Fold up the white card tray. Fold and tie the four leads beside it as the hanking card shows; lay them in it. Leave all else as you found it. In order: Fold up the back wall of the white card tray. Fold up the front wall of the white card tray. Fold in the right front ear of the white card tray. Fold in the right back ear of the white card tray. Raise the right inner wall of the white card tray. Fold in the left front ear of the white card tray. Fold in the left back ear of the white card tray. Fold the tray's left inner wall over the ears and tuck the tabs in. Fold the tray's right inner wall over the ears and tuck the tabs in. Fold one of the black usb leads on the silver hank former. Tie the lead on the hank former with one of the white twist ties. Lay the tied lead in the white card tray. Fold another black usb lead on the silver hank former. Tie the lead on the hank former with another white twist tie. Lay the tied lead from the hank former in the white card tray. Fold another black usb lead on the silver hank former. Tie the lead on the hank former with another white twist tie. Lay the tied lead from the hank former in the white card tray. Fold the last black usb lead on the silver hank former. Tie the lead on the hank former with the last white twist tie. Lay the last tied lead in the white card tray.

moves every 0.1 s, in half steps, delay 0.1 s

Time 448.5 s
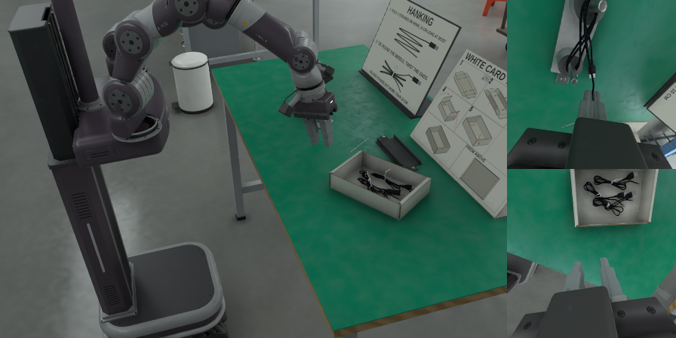C534 R533663519520598496580482443029e461573531 L551697624539592498577468556002e465614628

L555542582467420476500
L536524584470428480500
L515510566477446488500
L497496510496494498500
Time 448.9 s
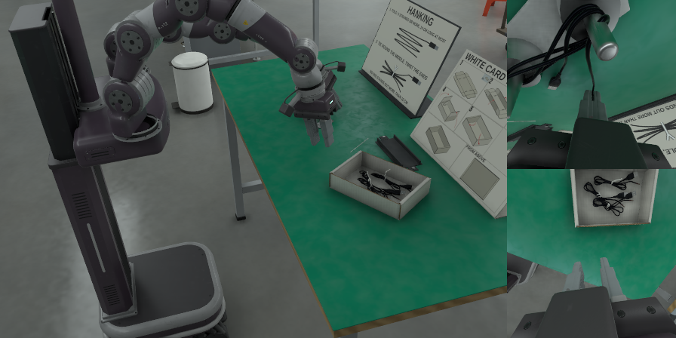C534 R533663519520598496580482443029e461573531 L559704639550587502536477590002e467624635

L481486450519542507500
L461486419532570516500
L449492420532576521500
L460496450520552517500
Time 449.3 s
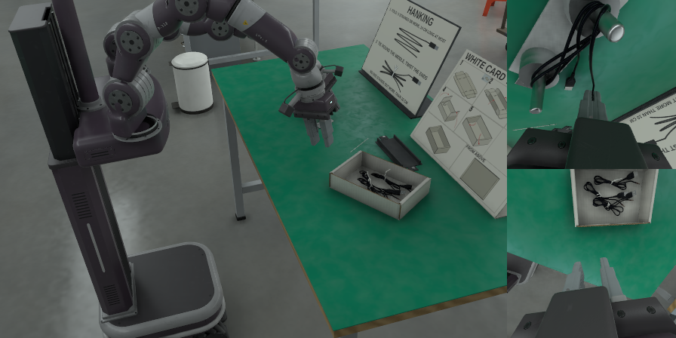C534 R533663518520598496580482443029e461573531 L553702626542591500570468564002e466618629

L481498481
hold
hold
hold
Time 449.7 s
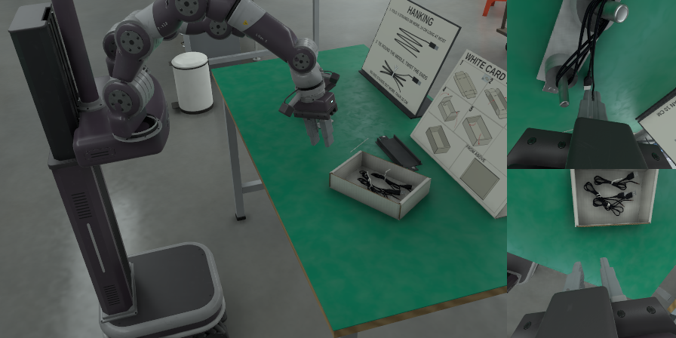C534 R533663519520598496580482443029e461573531 L551702624538592499577469556002e466618627

hold
R498498499
R498498499 L498498499
hold
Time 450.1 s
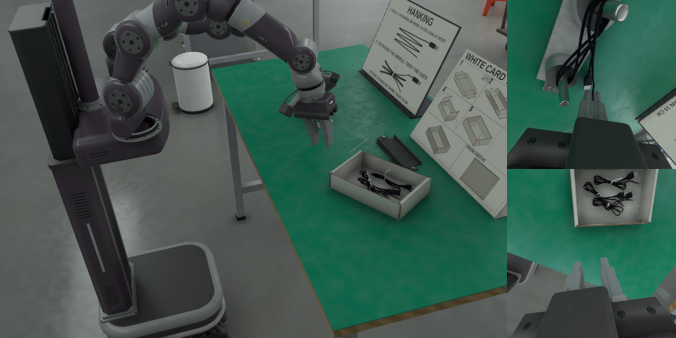C534 R533663518520598496580482443029e462573531 L551702624538592499577469556002e466618627

hold
hold
L497498501500500500512
hold
hold
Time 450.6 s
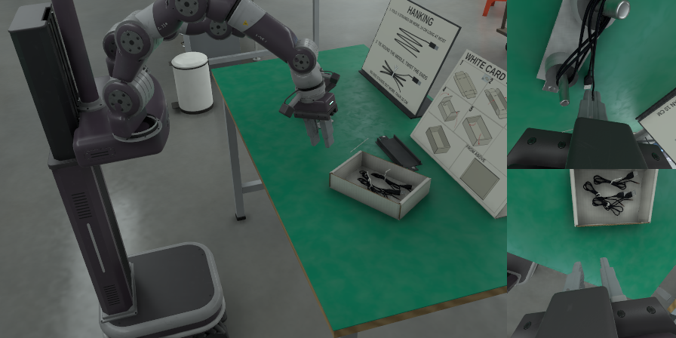C534 R533663518520598496580482443029e462573531 L551702624538592499577469556014e466618627

hold
L501494494500500500504
L511488479
L516470470
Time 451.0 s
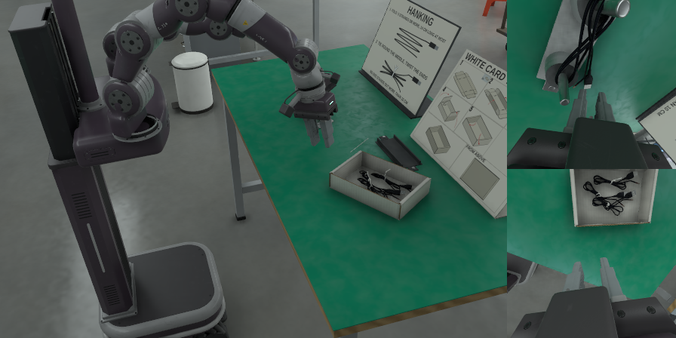C534 R533663518520598496580482443029e462573531 L552701622538592499577469556018e467620626

L515444472
L496426494502506501497
L470426523504514505500
L439448557511522510492
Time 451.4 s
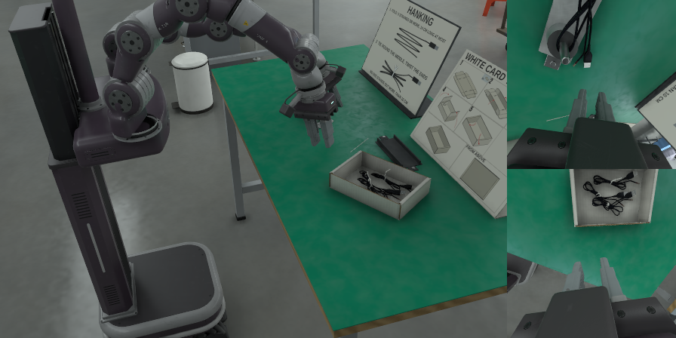C534 R533663518520598496580482443029e462573531 L552688620537593499580469552015e465611625

L411482585516534517500
L406514591517536520494
L420536578513530518500
L447554551508520515500
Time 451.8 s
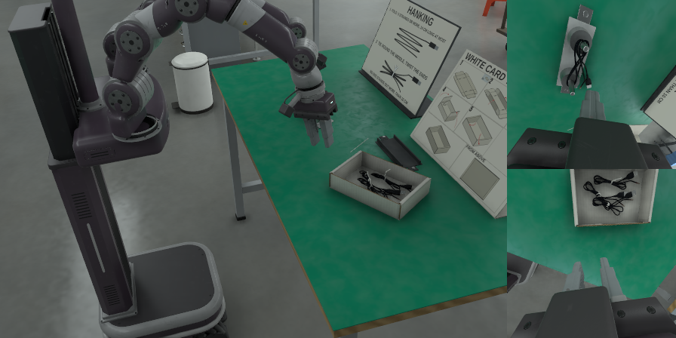C534 R533663518520598496580482443029e462573531 L537688634528596501591473532000e460599633

L474568525504510513500
L492560507
L496532503
hold
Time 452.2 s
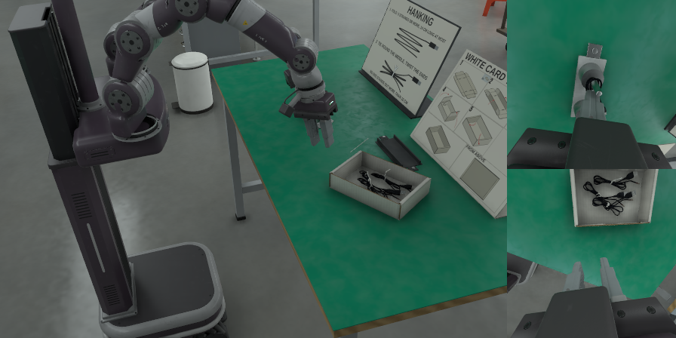C534 R533664518520598496580482443029e462573531 L533700639521598502595480525000e462605635

hold
hold
hold
R481522542502504505504 L493456496499504497500
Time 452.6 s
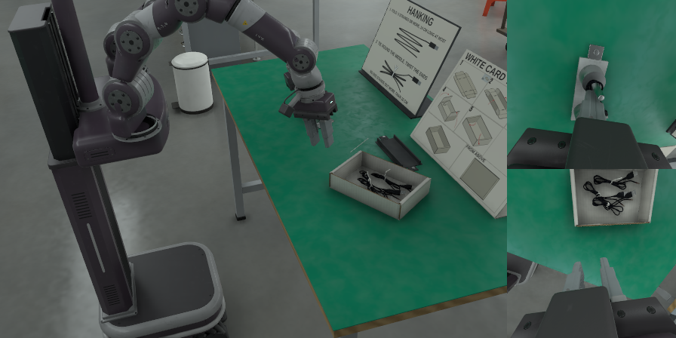C534 R533663518520598496580482443029e462573531 L533700639521598502595479525000e462605635

R462548582503506511506 L483418489501512494517
R452558601503508513500 L462424483505542498500
R452556601503508513500 L437458474510574507533
R454558602504508513500 L426478469512592513500
